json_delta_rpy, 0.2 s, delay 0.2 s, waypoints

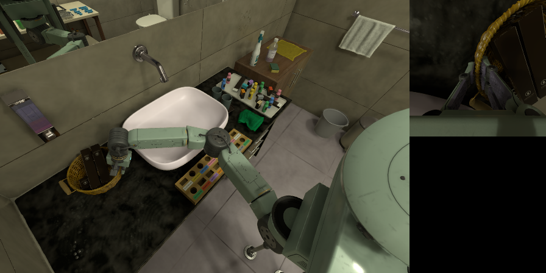R 883 150 72, 21 14 -97, 79 56 25, 11. Base. Camera 376 284 864, 32 -53 -78, -80 -59 7

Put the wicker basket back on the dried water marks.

{"arm": {"position": {"x": -16.9, "y": 30.7, "z": 12.7}, "rotation": {"roll": 0.2, "pitch": -0.4, "yaw": 0.0}, "grip": 0.00}, "base": {"forward": 0.6, "left": -0.3, "turn_left": 0.0}}
